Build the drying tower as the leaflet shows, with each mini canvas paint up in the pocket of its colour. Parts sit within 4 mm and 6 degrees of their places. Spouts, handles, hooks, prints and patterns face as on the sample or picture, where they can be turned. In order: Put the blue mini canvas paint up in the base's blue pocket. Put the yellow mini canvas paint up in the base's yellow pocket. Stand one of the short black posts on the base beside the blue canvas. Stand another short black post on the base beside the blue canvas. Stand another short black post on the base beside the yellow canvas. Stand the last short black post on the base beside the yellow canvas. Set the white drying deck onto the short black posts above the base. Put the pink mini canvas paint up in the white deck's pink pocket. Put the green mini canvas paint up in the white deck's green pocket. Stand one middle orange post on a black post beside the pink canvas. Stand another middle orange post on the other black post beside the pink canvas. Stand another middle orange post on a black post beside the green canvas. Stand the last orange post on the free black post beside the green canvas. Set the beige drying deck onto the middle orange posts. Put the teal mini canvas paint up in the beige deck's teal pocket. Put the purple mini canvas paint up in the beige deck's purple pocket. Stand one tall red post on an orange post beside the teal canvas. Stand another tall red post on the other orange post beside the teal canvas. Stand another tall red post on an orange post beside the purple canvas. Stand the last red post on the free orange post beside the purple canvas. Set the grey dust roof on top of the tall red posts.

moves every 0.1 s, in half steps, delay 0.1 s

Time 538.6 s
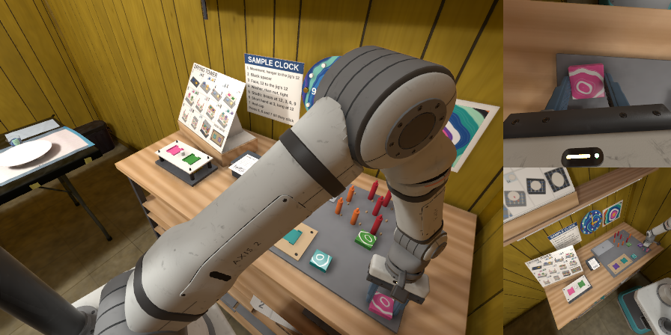C539 R570662308490598484414499550048e527527301

hold
R499482498
R494466505
R473458524502508499500
R450460547500516500500
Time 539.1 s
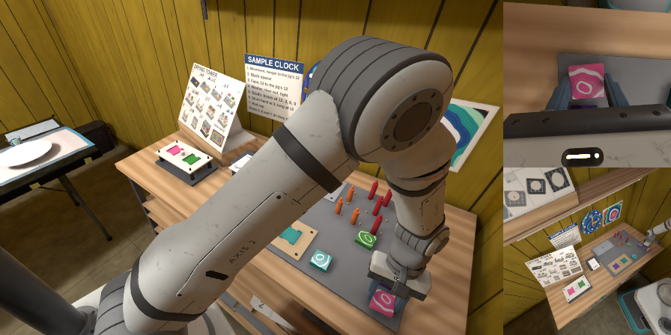C539 R567656310490598485415500552048e522522301

R431466565500520500500
R422474572500522500500
R418480577500524500500
R418482577498524501500
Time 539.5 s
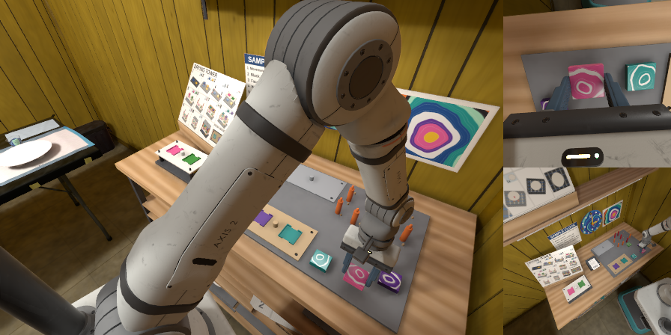C539 R552650324489598486424501565048e512516308

R418484577500524503500
R418486577501526502500
R417488579501526502500
R417490579501524502500
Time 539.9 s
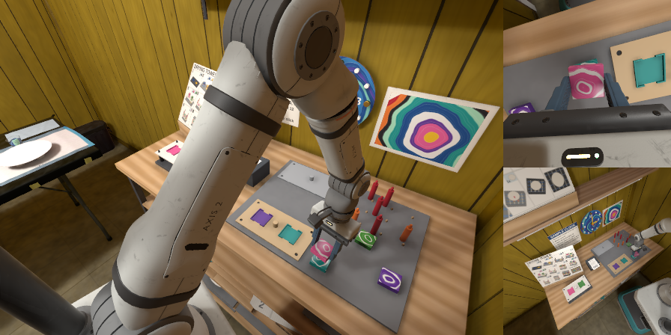C539 R534647341486598487437501578048e502512316

R418490580501524502500
R418490580500524500500
R417490579500524500500
R417490579501526502500
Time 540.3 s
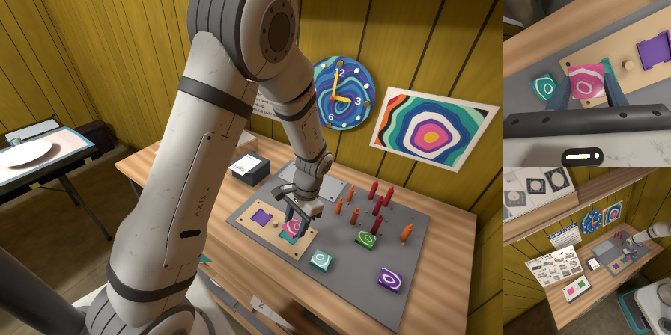C539 R517645358485598489452502588048e492511323

R418492577501526502500
R417492579500524503500
R418492580500524503500
R418490580501524502500
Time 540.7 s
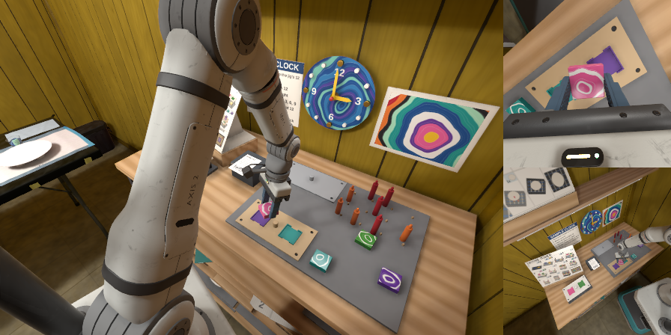C539 R499643374482598492469502595048e483511329

R418490580501524502500
R418490580501526502500
R418492580501526502500
R418492580501524502500
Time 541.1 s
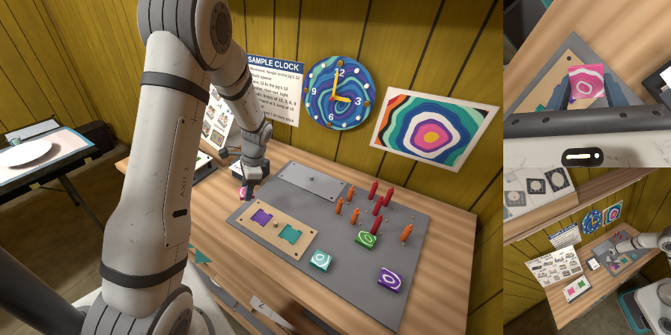C539 R482641391481598495487502599048e474513336

R418492580500524503500
R420490579500524503500
R418490577501524502500
R418490577501524502500
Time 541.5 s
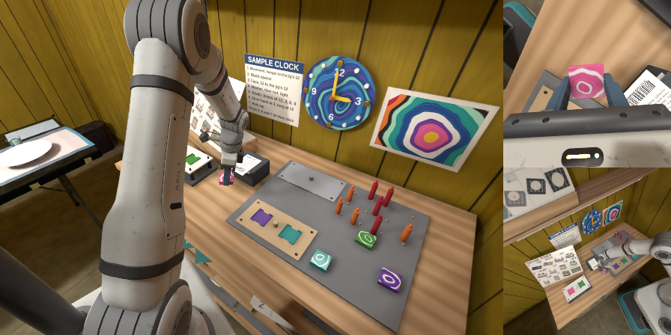C539 R464640407480598498504503600048e465517343

R418492580500524500500
R420492579500526500500
R418492577501526502500
R418492577500524503500
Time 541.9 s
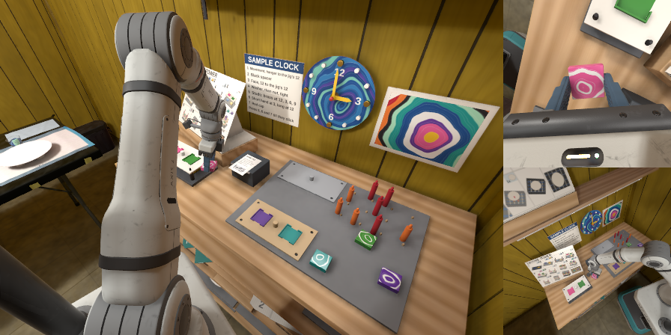C539 R447638424480598501523503597048e457523350

R420494579500524503500
R420496579501524502500
R418496577501524502500
R418496577501524502500
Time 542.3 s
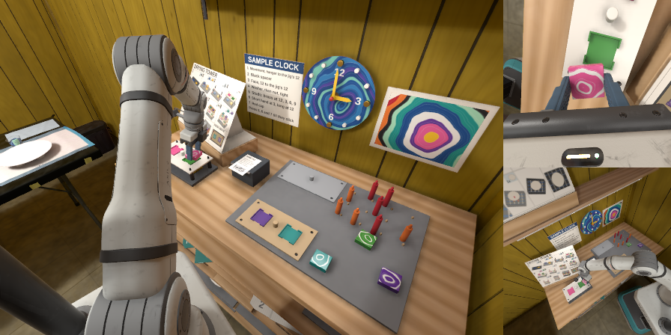C539 R429637441480598504540504592048e448533358

R420500579501524502500
R421504578501524502500
R426508571501522502500
R436514561501520502500
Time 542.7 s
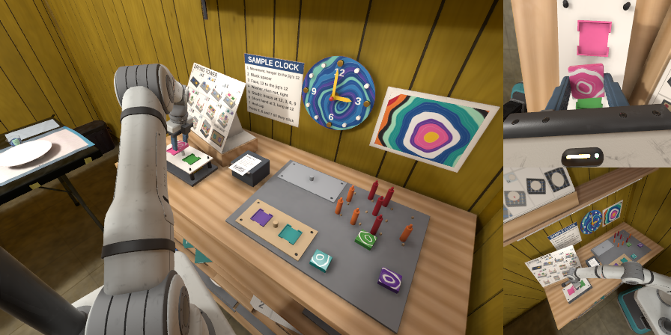C539 R412638457480598508555505583048e439548367

R452522546501516502500
R468528530501512502500
R487526516
R497518505
